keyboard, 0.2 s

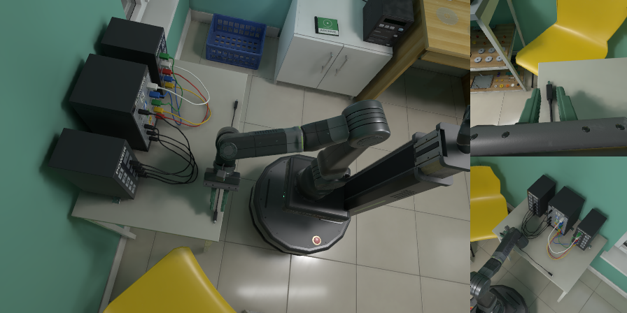R 48 926 185, -9 64 -76, -99 0 12, 24. Base. Camera 1754, 11 93 36, 99 -11 0

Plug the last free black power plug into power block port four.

> f8 s8
